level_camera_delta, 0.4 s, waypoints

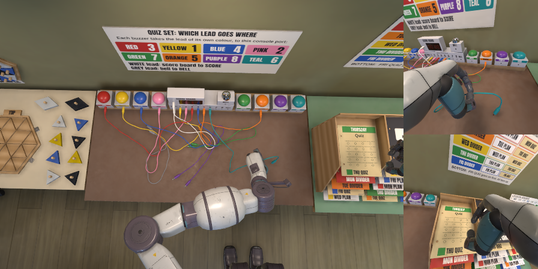R 693 895 104, -20 98 0, 42 9 90, 10, tips 24 37 133, 26 80 135, 9 54 92. L 276 1118 126, 37 90 21, 48 0 -88, 0, tips 25 -46 134, 30 -63 136, 9 -56 79. Base. Camera 1236, 1 98 22, 100 -1 0

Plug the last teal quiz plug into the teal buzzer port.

R500500500500500500501t500500500i500500499m500501500 L478546487500500500500t499495497i499505497m500500500 B500500500
